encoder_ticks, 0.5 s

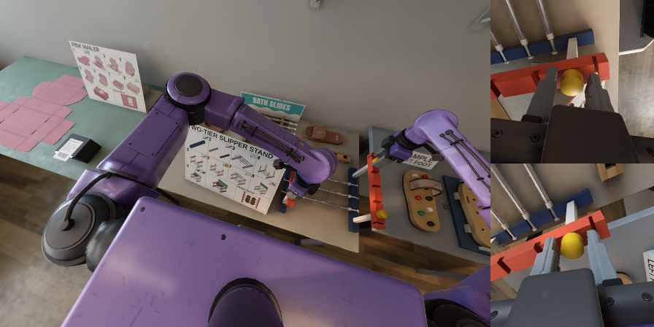R joints 71 61 104 83 -66 -104 -23, 551 -389 189, 0 0 -100, 98 -22 0, 36. L joints 94 2 76 103 -63 -90 16, 331 -96 189, 0 0 -100, -93 36 0, 36. Torso joints 836. Base. Head 17 63. Camera 111 18 751, 43 13 -89, 30 -96 0
2860,2739,3227,2994,1299,863,1787,36,3113,2072,2909,3221,1327,1027,2229,36,836,0,0,2048,2243,2765

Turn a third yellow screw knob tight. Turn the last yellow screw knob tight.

2813,2733,3292,2995,1285,834,992,36,3238,2032,2820,3220,1388,1174,2965,36,835,0,0,2048,2242,2764
